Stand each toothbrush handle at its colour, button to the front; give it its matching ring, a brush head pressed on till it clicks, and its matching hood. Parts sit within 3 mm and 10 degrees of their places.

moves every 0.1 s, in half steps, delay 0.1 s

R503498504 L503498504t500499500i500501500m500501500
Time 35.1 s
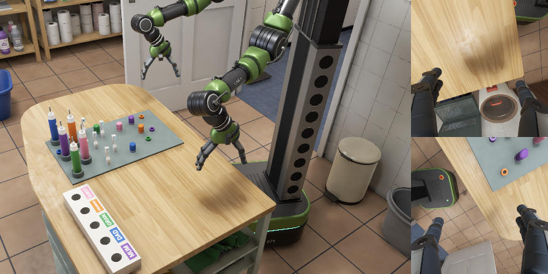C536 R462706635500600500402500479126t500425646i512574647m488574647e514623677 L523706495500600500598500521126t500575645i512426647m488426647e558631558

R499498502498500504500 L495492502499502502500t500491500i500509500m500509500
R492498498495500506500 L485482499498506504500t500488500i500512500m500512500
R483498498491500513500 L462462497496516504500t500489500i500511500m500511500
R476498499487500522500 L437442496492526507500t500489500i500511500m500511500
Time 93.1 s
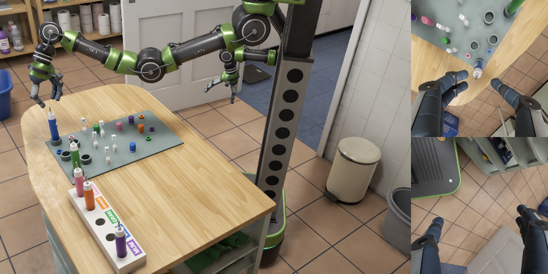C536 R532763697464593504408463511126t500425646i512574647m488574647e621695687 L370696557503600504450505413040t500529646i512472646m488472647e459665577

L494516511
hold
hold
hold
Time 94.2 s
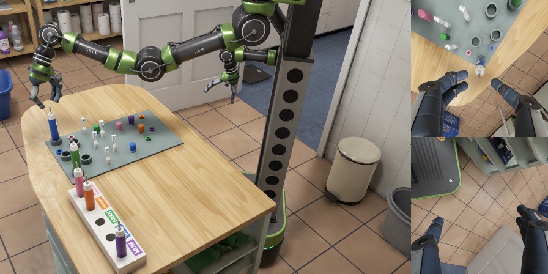C536 R532763697464593504408463511126t500425646i512574647m488574647e621695687 L369699558502600504450505414040t500529646i512472646m488472647e459665578

L502508498
L502522498
L502546498
L500564498
L500572498
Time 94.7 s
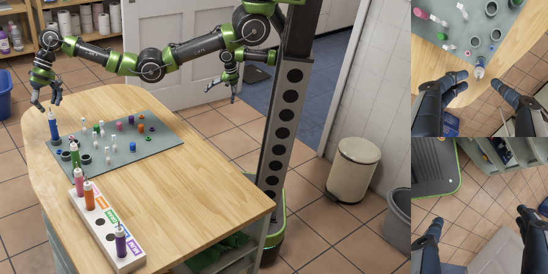C536 R532763697464593504408463511126t500425646i512574647m488574647e621695687 L369707558502600504450505414040t500529646i512472646m488472647e460667578

L502570500t500499500m500501500
L502554500t500495499i500503500m500504499
L504538501t500498500i500502500m500502500
L502520500t500494499i500505499m500505499
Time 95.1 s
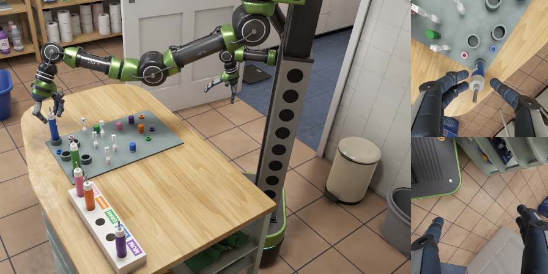C536 R532763697464593504408463511126t500425646i512574647m488574647e621695687 L369716557502600504450505414035t500526645i512474646m488475647e462670578

L504512501t500501500i500501500m500499500
Li500499500
hold
hold
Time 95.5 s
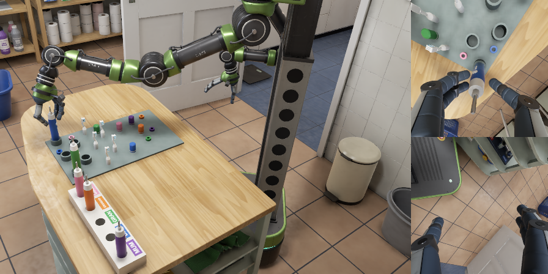C536 R532763697464593504408463511126t500425646i512574647m488574647e621695687 L369717557502600504450505414036t500527645i512474646m488474646e462671578

Lt500496500i500504500m500504500
hold
Lt500496500i500504500m500505500
Lt500496500i500504500m500504500
Lt500496500i500504500m500505500
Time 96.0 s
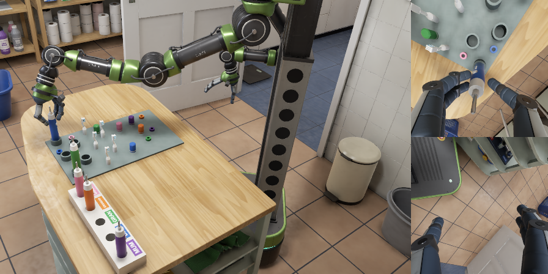C536 R532763697464593504408463511126t500425646i512574647m488574647e621695687 L369717557502600504450505414027t500522645i512478646m488478646e462671578

Lt500496500i500504500m500505500
Lt500496500i500504500m500505500
Lt500501500i500504500m500499500
Li500501500
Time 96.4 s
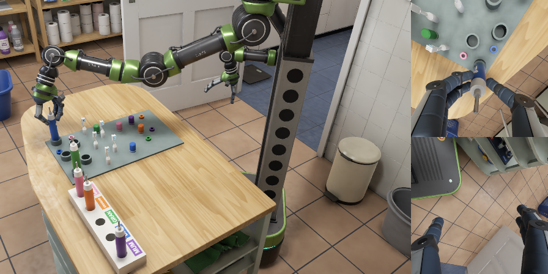C536 R532763697464593504408463511126t500425646i512574647m488574647e621695687 L369717557502600504450505414021t500519645i512482646m488481647e462671578

L502500500t500493498i500503499m500506498
Lt500487496i500507498m500510497
Lt500489496
Lt500489496i500508497m500511497
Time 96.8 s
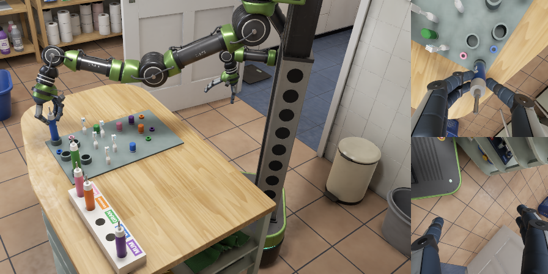C536 R532763697464593504408463511126t500425646i512574647m488574647e621695687 L369717557502600504450505414019t500518645i512483646m488482646e462671578

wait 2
L502484500
L502470500
L504452499500500500500
L511442495
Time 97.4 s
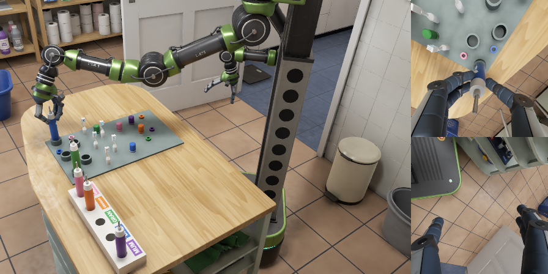C536 R532763697464593504408463511126t500425646i512574647m488574647e621695687 L369714557502600504450505414018t500518645i512483646m488482647e462670578

L535440480500496500500t500489496i500509497m500511496
L561446464500492500500t500487495i500510496m500513495
L588458443500488500500t500486494i500511496m500514495
L602464433500486500500t500485494i500512496
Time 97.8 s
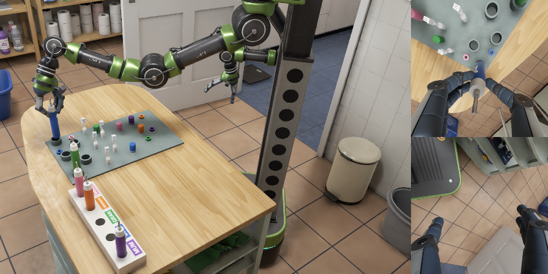C536 R532763697464593504408463511126t500425646i512574647m488574647e621695687 L375706554502600504452505412018t500517645i512483646m488482647e465676575

L609470424500484498500m500514495
L608476419500484498500
L606480413500484498500
L603482411500484498500
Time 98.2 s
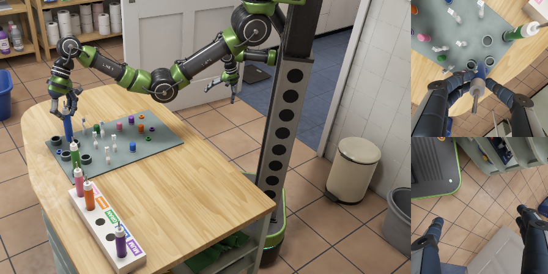C536 R532763697464593504408463511126t500425646i512574647m488574647e621695687 L392701541501600505460505408018t500517645i512484646m488482647e474686569

L599484406500484498500
L595484404498484498500
L592486399498484500500
L588488397498484500500
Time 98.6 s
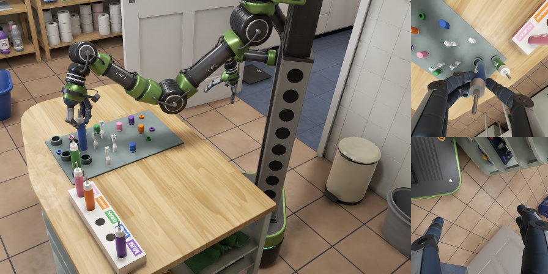C536 R532763697464593504408463511126t500425646i512574647m488574647e621695687 L408699525501600505469505405018t500517645i512484646m488482647e481691561

L583490392500484500500
L577490389500484498500
L572490386500484500500
L568492386498484500500
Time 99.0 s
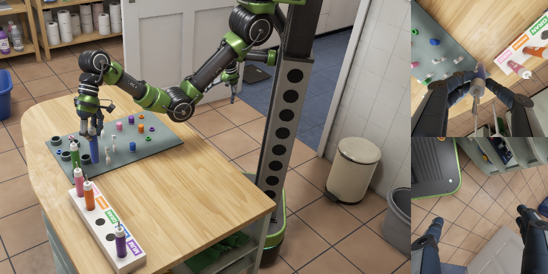C536 R532763697464593504408463511126t500425646i512574647m488574647e621695687 L423697504501600505479505402017t500517645i512484646m488482647e486692552

L564494381498482500500
L560496381498482500500
L554496378500484500500
L551498376500484500500
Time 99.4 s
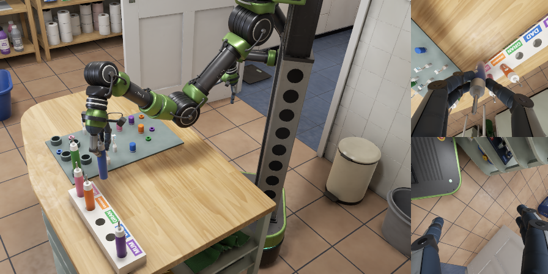C536 R532763697464593504408463511126t500425646i512574647m488574647e621695687 L432697486501600505488505401017t500517645i512484646m488482647e490690542

L545500373498484500500
L541502372498484500500
L535506373498484502500
L529510375498486502500
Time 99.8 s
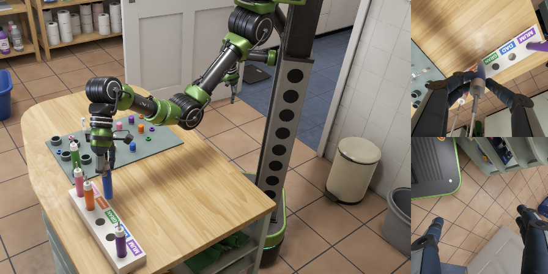C536 R532763697464593504408463511126t500425646i512574647m488574647e621695687 L440698462500600505498505400017t500517645i512484646m488482647e492683531

L523514384498486502500
L519518400498488500500
L514522427
L508526455498494502500
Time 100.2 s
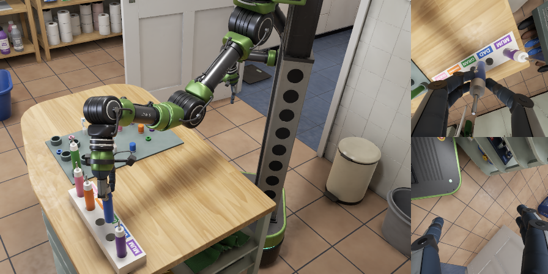C536 R532763697464593504408463511126t500425646i512574647m488574647e621695687 L443701445500600505505505400017t500517645i512484646m488482647e493674522

L503520478
L501514494
hold
hold
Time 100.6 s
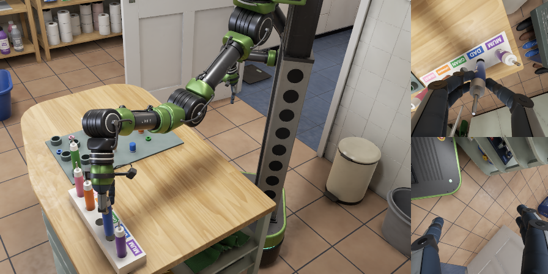C536 R532763697464593504408463511126t500425646i512574647m488574647e621695687 L443704441499600504507504400017t500517645i512484646m488482647e494673521

L502498502
Li500512495m500515494
hold
hold
hold
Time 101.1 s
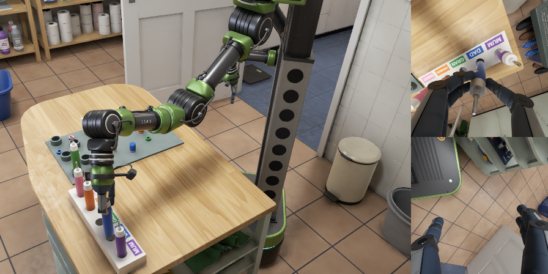C536 R532763697464593504408463511126t500425646i512574647m488574647e621695687 L443705441499600504507504400017t500517645i512484646m488482646e494673521

hold
L501496504
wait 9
L506498501502502500500
L508498501502504500500
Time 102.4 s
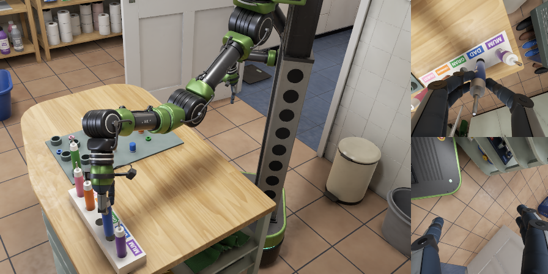C536 R532763697464593504408463511126t500425646i512574647m488574647e621695687 L443705441499600504506504400017t500517645i512484646m488482646e494673521

L510502501
L506506501502502500500
L504510501
L502510500
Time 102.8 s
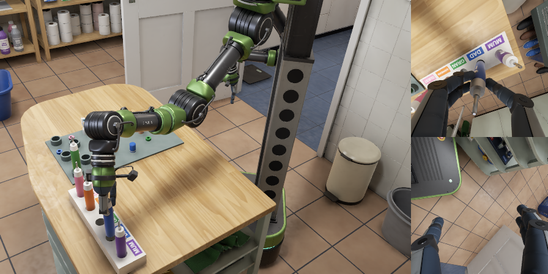C536 R532763697464593504408463511126t500425646i512574647m488574647e621695687 L444706441499600506505506400017t500517645i512484646m488482646e494674521

L502512502t500486495
L502512502
L502512502
L502510502
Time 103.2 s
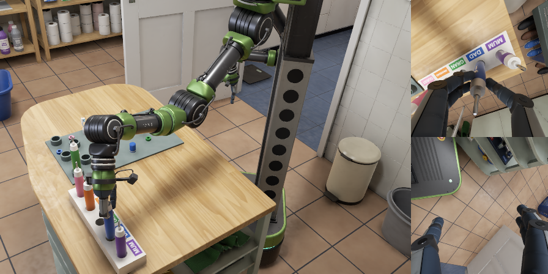C536 R532763697464593504408463511126t500425646i512574647m488574647e621695687 L444709441499600506505506400017t500518645i512484646m488482646e495674521

L504510503
L504510503
L502510502
L502512502
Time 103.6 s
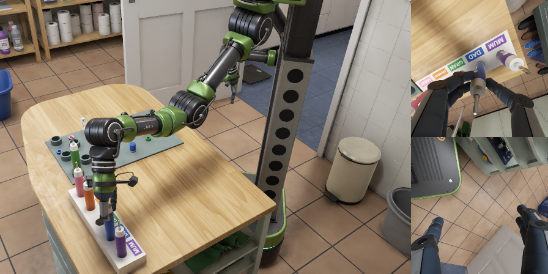C536 R532763697464593504408463511126t500425646i512574647m488574647e621695687 L444711441499600506505506400017t500518645i512484646m488482646e495675521

L502512502
L502512502
L502510502
L502512502
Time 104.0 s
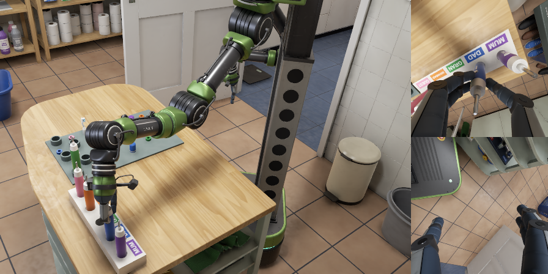C536 R532763697464593504408463511126t500425646i512574647m488574647e621695687 L444713441499600506505506400017t500518645i512484646m488482646e495676522

L504512503
L504512503
L504510503
L502510500
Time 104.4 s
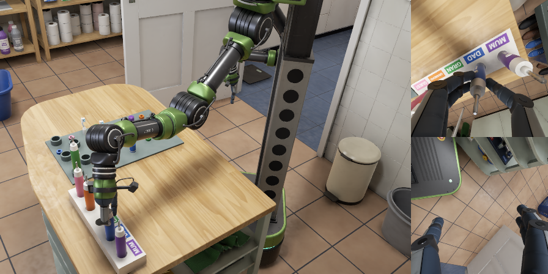C536 R532763697464593504408463511126t500425646i512574647m488574647e621695687 L444716441499600506505506400017t500518645i512484646m488482646e496677522

hold
hold
L502498502
hold
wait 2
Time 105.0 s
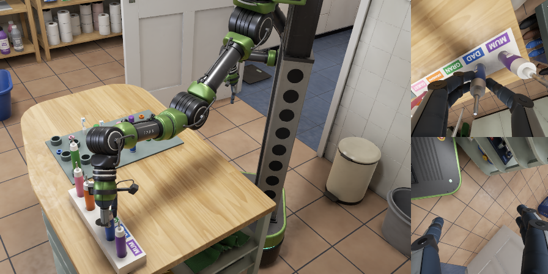C536 R532763697464593504408463511126t500425646i512574647m488574647e621695687 L444717441499600506505506400021t500520645i512482646m488481647e496677522

Lt500489496i500509497m500512496
Lt500496499i500503499m500505499
Lt500501500i500499500m500499500
Lt500502500i500498500m500498500
Lt500503500i500497500m500497500
Lt500504500i500496500m500496500
Lt500503500
hold
Lt500503500i500497500m500498500
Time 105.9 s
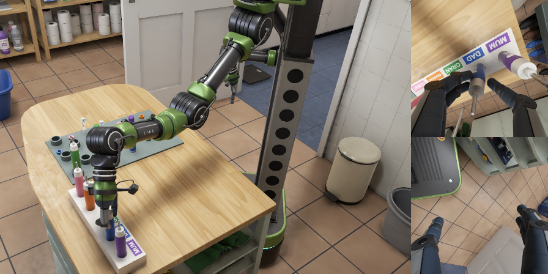C536 R532763697464593504408463511126t500425646i512574647m488574647e621695687 L444717441499600506505506400029t500523645i512478646m488477647e496677522

Lt500505500i500494500m500495500
Lt500505500
Li500496500
L502496502
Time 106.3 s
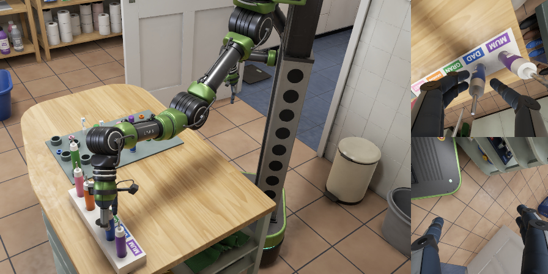C536 R532763697464593504408463511126t500425646i512574647m488574647e621695687 L444717441499600506505506400039t500529645i512473646m488472647e496677522

L502486502
L502472502
L497452506
L488438513
L467432534500502500500
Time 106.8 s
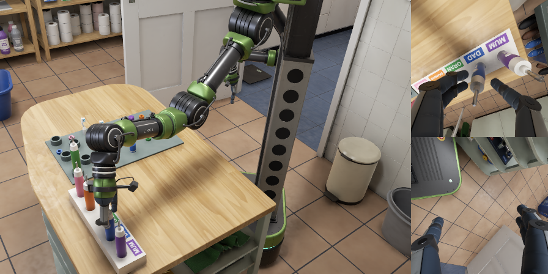C536 R532763697464593504408463511126t500425646i512574647m488574647e621695687 L443711441499600506505506400039t500529645i512472646m488472647e495675522

L444434555
L425442577500504500500
L418450588500504500500
L417460596500504500500
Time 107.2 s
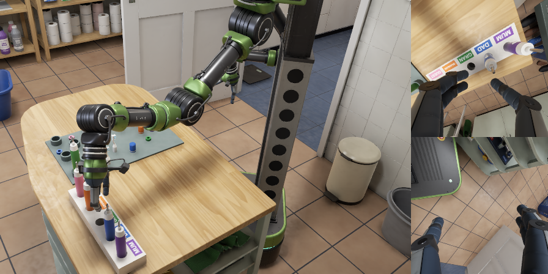C536 R532763697464593504408463511126t500425646i512574647m488574647e621695687 L434702450499600505503505400039t500529645i512472646m488472647e488673526

L420464602500504500500
L425468607500504498500
L429472610500506500500
L432476614500506500500
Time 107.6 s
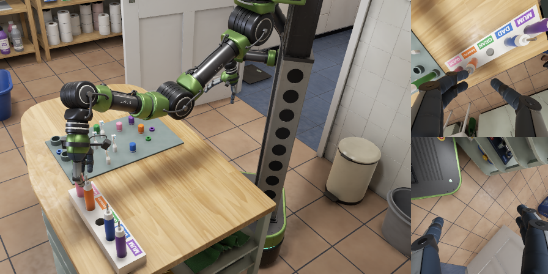C536 R532763697464593504408463511126t500425646i512574647m488574647e621695687 L419696469500600505500505400039t500529645i512472646m488472647e481673534

L436480617
L444484620500504500500
L449486622500504500500
L455492625500506500500
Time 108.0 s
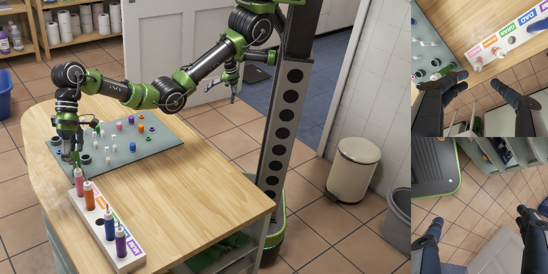C536 R532763697464593504408463511126t500425646i512574647m488574647e621695687 L408693489500600505498505400039t500529645i512472646m488472647e475675544

L459496626
L467506615502504500500
L475514600502504500500
L485522571
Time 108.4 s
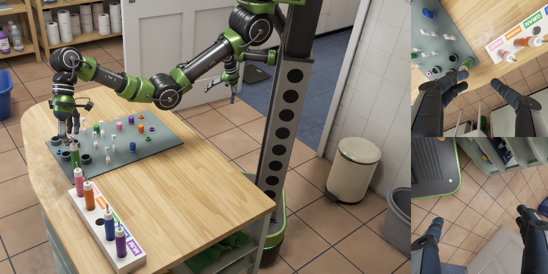C536 R532763697464593504408463511126t500425646i512574647m488574647e621695687 L402694508500600505495505400039t500529645i512472646m488472647e473678554

L492526547
L497522524
L501514510
hold
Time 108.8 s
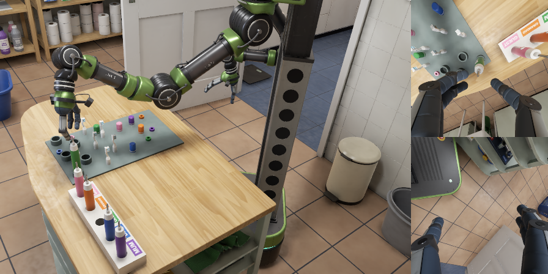C536 R532763697464593504408463511126t500425646i512574647m488574647e621695687 L400698514500600505494505400040t500529645i512472646m488472647e473681557

hold
hold
L504510501
L504524501
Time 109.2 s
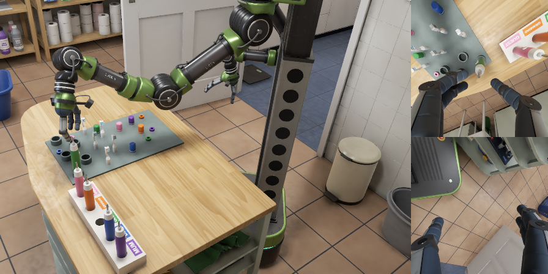C536 R532763697464593504408463511126t500425646i512574647m488574647e621695687 L401699514500600505494505400040t500529645i512472646m488472647e473681557

L504548501
L502564500
L502572502
L502568502m500501500
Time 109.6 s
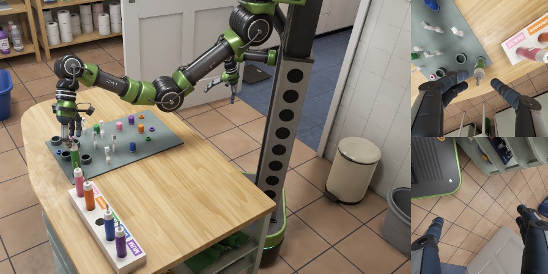C536 R532763697464593504408463511126t500425646i512574647m488574647e621695687 L401710514500600506494506400039t500529645i512472646m488472647e476685558

L502554502t500496499i500503499m500504499
L504538503t500498500i500502500m500502500
L502522502498500500500t500494499i500504500m500505499
L502512500t500501501i500499501m500500501
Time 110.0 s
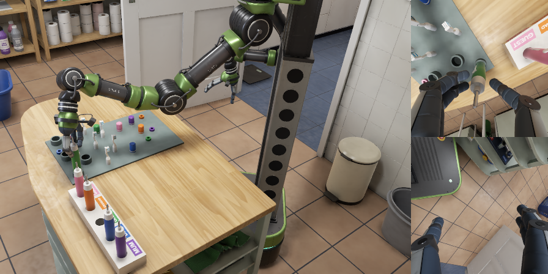C536 R532763697464593504408463511126t500425646i512574647m488574647e621695687 L401717514500600505494505400032t500525645i512475646m488476646e478687559

Li500499501
Lm500498500
Lt500501500
Lt500495500i500506500m500506500
Lm500505500
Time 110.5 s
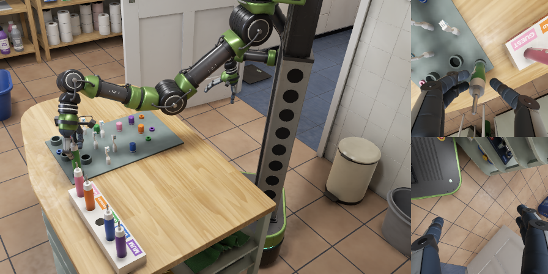C536 R532763697464593504408463511126t500425646i512574647m488574647e621695687 L401717514501600505494505400036t500527646i512474647m488475647e478687559

Lt500495500i500506500m500505500
Lt500495500i500506500m500506500
Lt500495500i500506500
Lt500495500i500506500m500505500
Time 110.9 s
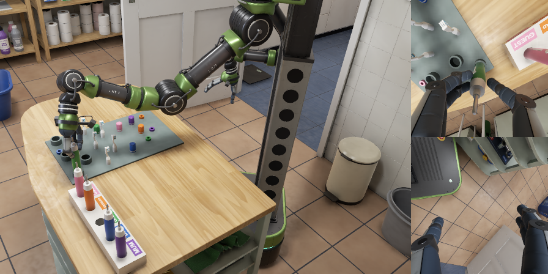C536 R532763697464593504408463511126t500425646i512574647m488574647e621695687 L401717514501600505494505400022t500520646i512482647m488482647e478687559

Lt500496499i500503499m500503499
Lt500490496i500508497m500508497
Lt500484493i500513495m500512495
Lt500483492i500514494m500513494
Lt500483493i500515494m500514495
hold
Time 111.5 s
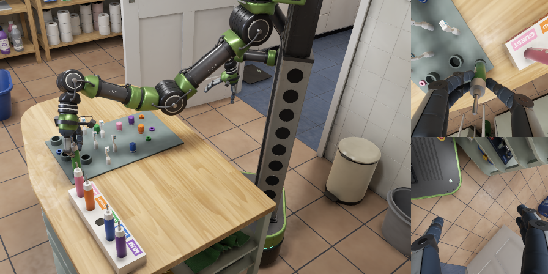C536 R532763697464593504408463511126t500425646i512574647m488574647e621695687 L401717514501600505494505400018t500518645i512483647m488483646e478687559

hold
L502482502
L504468503
L508448501
L516436498
L544430486500502500500
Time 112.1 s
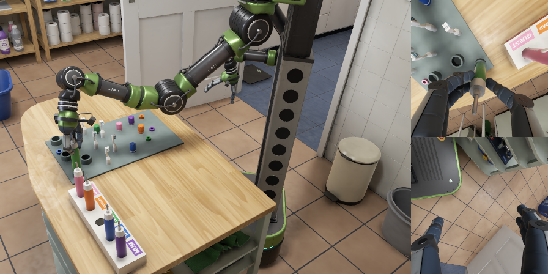C536 R532763697464593504408463511126t500425646i512574647m488574647e621695687 L401713514500600505494505400018t500518645i512483647m488483646e477686558

L576434474500504500500
L602446459500506500500
L614456447500508500500
L612466432500508498500
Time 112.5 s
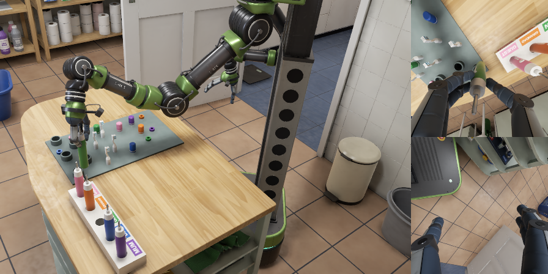C536 R532763697464593504408463511126t500425646i512574647m488574647e621695687 L416701508500600505491505400018t500518645i512483647m488483646e483691555

L606472419500508498500
L592478403502508498500
L575482391500510500500
L554486378500510500500
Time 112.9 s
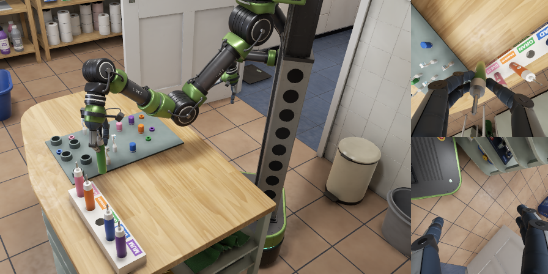C536 R532763697464593504408463511126t500425646i512574647m488574647e621695687 L430698495501600505487506401018t500518645i512483647m488483646e490693547

L537492372500508500500
L517498369500508500500
L503506371498508500500
L489514382498508500500
